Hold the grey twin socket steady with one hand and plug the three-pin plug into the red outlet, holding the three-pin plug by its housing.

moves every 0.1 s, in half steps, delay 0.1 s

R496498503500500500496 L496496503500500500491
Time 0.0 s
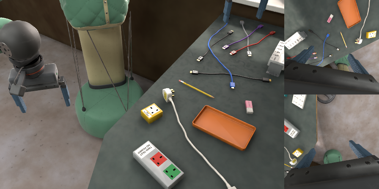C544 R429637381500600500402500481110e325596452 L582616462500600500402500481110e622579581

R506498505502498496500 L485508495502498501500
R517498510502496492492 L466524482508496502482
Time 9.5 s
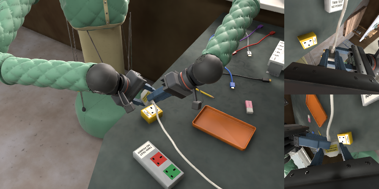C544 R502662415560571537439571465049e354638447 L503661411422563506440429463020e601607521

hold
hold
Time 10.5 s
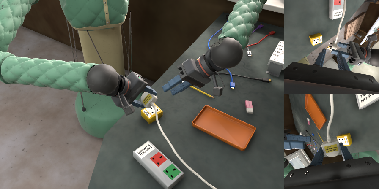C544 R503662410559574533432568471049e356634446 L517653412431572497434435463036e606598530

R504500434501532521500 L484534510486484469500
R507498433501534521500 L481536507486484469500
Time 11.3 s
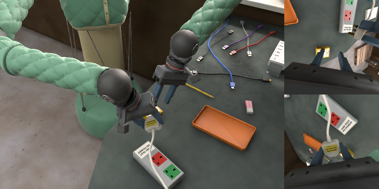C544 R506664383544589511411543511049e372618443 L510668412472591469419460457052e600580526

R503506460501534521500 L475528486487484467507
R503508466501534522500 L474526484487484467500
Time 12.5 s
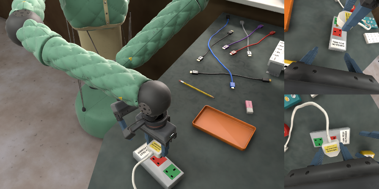C544 R508673369503600500430502572049e405608447 L494681389542573446423497436085e557577487

R500502500501512507500 L489498477494494489500
hold
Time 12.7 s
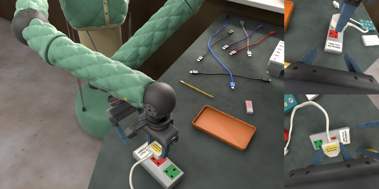C544 R508673368500600501434500575049e408608447 L493681386547570446424500435085e553578485

L496496498
R496496503
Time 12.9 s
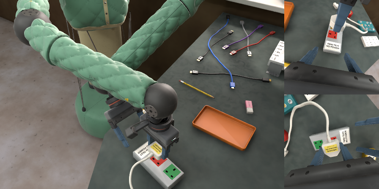C544 R508673368500600501434499575049e408608447 L493681386547570446425500434085e552578484

hold
R496502503 L502504496
R496510503497502501500 L508516488501500498500e507554490
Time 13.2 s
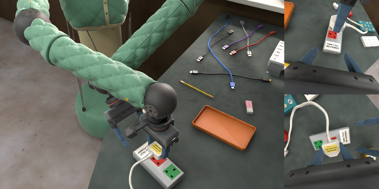C544 R508673368500600501434499575049e408608447 L493681385547570446425500434085e552578484

R496516503 L514526480e510574487
R496518503 L520534476e504568486
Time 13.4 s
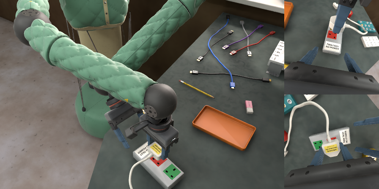C544 R508675369500600500434500576049e408609447 L494683384547570446425500434085e554584484

R496516505 L517528477e493542488
R494510504 L513522482
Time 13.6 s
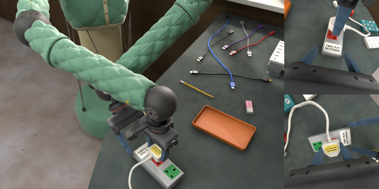C544 R508678369499600500435500576049e408610447 L496687381548570446425501434085e554587483

R496504505 L507512490
L504504497
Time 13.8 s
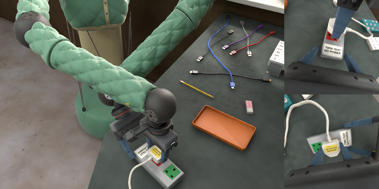C544 R508679369500600500435500576049e407610447 L498690379548570446425501434085e554589483

hold
hold
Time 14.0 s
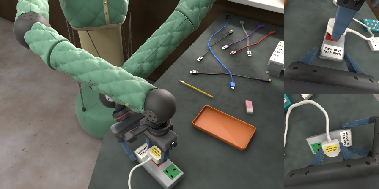C544 R508679369500600500435500576049e407611447 L498690379548569446425500434085e554589483

L497496501500500500460
L497496501500500500460
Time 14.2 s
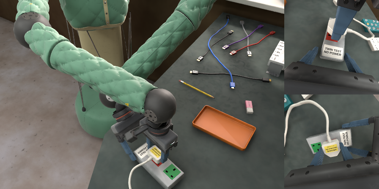C544 R508679369499600500435500576049e407611447 L498690379547569446425500434085e554589483

L497496501500500500460
L499496502500500500460
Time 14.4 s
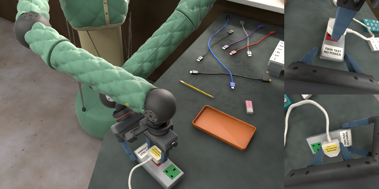C544 R508679369500600500435500576049e407611447 L498690379547570446425500434071e554589483

L499496502500500500490
L497496501500500500490
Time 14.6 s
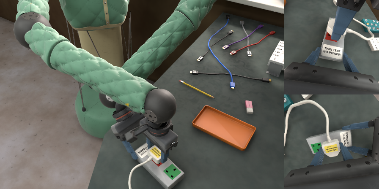C544 R508679369499600500435500576049e407611447 L498690379547570446425500434070e555589483

L497496501500500500490
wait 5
R499498502500504500500
R499500502 L496498503
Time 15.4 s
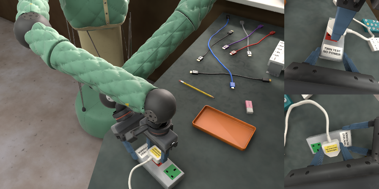C544 R508679369500600500435500576049e408611447 L498690379547570446425500434070e554589483

R498504504
R496504503499502497500
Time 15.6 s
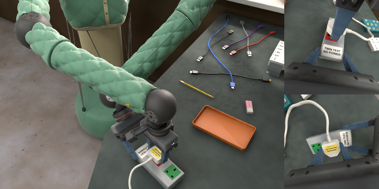C544 R508680369499600500436500577049e408611447 L498690379547570446425500434070e554589483

R496506503
R497504501500500500500
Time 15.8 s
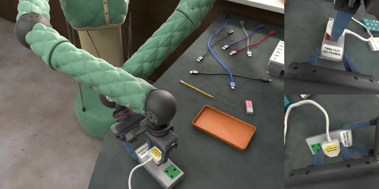C544 R508681369500600500436501577049e407612447 L498690379547570446425500434070e554589483

R499502502 L499498502
R499500502
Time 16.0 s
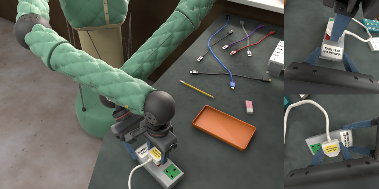C544 R508681369500600500436500577049e408612447 L498690379547570446425500434070e554589483

hold
hold
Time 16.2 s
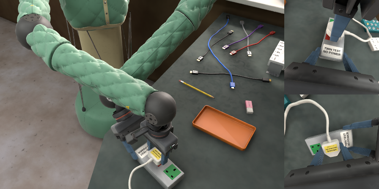C544 R508682369500600500436500577049e408612447 L498690379547570446425500434070e554589483

R496502503
R496508503
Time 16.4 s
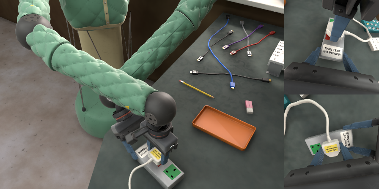C544 R508682369500600500436500577049e408612447 L498690379547570446425500434070e554589483

R496512503
R497514501
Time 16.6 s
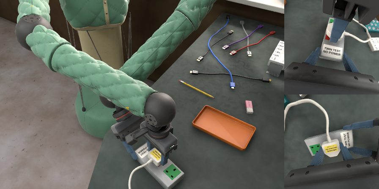C544 R508683369500600500436500577049e408613447 L498690379547570446424500434070e554589483

R497514501
R497518501
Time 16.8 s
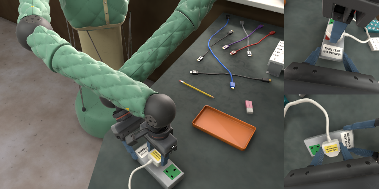C544 R508684369500600500436500577049e408614447 L498690379547570446424500434070e554589483

R497522501
R497524501e530520512
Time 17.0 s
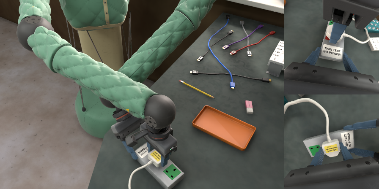C544 R508685369500600500436500577049e409615448 L498690379547570446424500435070e554590483

R497526501
R497530501
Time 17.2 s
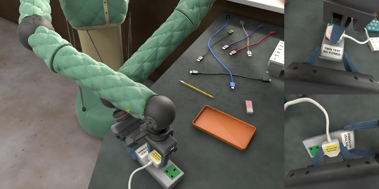C544 R508685369500600500436500577049e409614448 L498690379547570446424500435070e554589483

hold
hold
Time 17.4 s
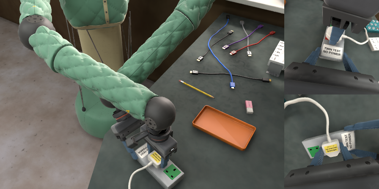C544 R508686369500600500436500577049e409614448 L498690379547570446424500435070e554589483

hold
R496512503
R496502503
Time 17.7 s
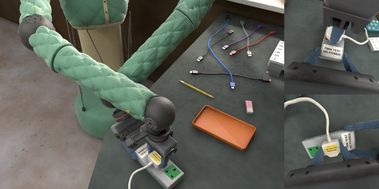C544 R508686369500600500436500577049e409615448 L498690379547570446424500435070e554589483

R496496503
R496492503
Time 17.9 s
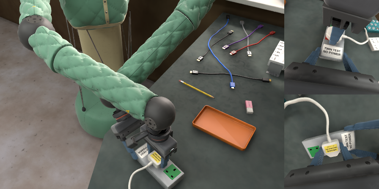C544 R508686369500600500436500577049e409614448 L498690379547570446424500435070e554589483

hold
hold
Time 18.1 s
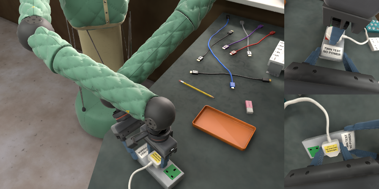C544 R508686369500600500436500577049e408614447 L498690379547570446424500434070e554589483

R498494504
R498496504
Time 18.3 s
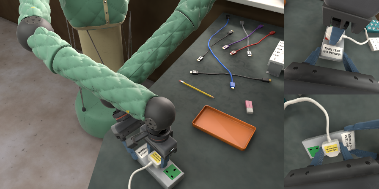C544 R508686369500600500436500577049e408614447 L498690379547570446425500434070e554589483

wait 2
R497498501
R497498501500502500517 L497498501500500500517
hold
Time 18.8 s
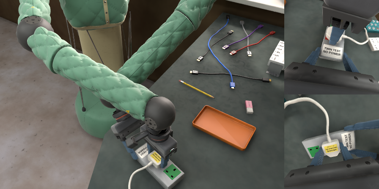C544 R508686369500600500436500577049e408614447 L498690379547570446425500434070e554589483

hold
L499498502
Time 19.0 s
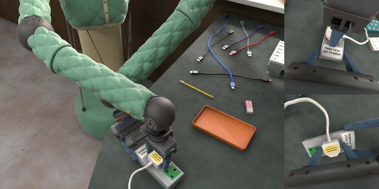C544 R508686369500600500436500577066e409614448 L498690379547570446424500434087e554589483

R496492505 L497494505
R496468505 L489482515
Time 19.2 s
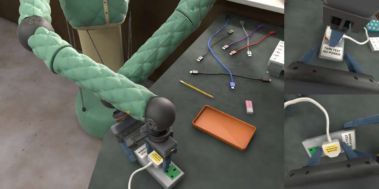C544 R508686369500600500437500577066e408614447 L498691379547570446425500434087e554589483

R496442503 L477466525
R499412502 L466448539e491482500
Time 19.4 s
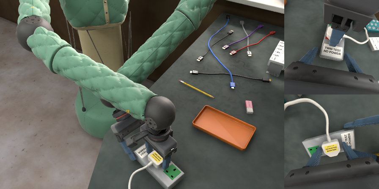C544 R508683369500600500437500577066e407612447 L497689380547570446425500434087e555587483

R498396504e529460509 L461438550e492472503
R496394503e529458509 L467440553e496474505
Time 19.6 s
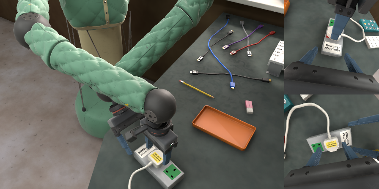C544 R508674369500600500437500577066e407606447 L493683384547569446424500435087e555583485

R497400501e531464510 L475448550e499478506
R497426501 L483462541
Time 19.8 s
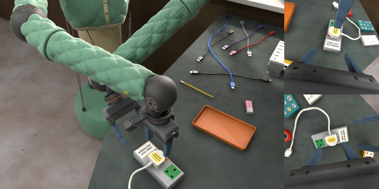C544 R508662369500600500437501577066e407600447 L490677390547569446424500435087e556579486

R499448502 L488474530
R497472501 L492486516
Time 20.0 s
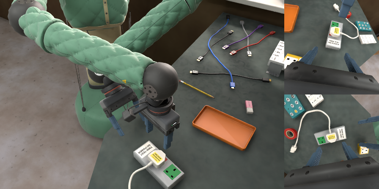C544 R508656369500600500436500577066e407598448 L489674394547569446424500435087e556577487

R496488503
hold
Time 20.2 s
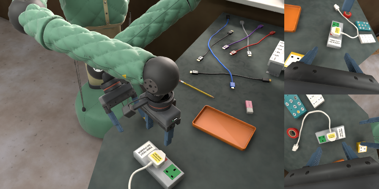C544 R508654369500600500436500577066e408597448 L488673395547570446424500434087e556577487

hold
hold
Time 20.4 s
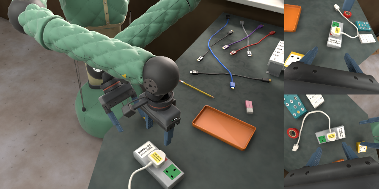C544 R508654369500600500437500577066e407597448 L488673395547570446425500434087e556577487

hold
L499496502
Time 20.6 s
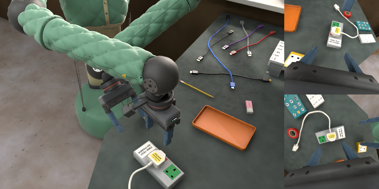C544 R508654369500600500437500577066e407597448 L488673395547570446425500434087e556576487

R498496504
hold
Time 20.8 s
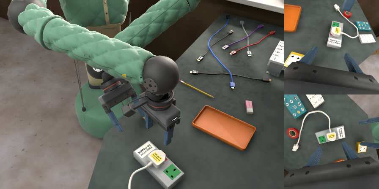C544 R508654369500600500437500577066e407597448 L488673395547570446425500434087e556576487

hold
hold
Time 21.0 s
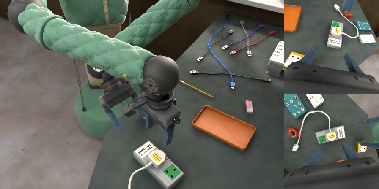C544 R508654369500600500437500577066e407597448 L488673395547570446425500434087e556576487

hold
hold
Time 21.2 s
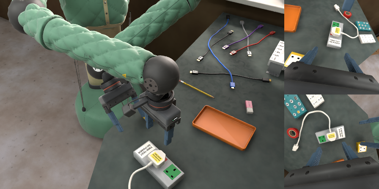C544 R508654369500600500437500577066e407597448 L488673395547570446425500434087e556576487

done
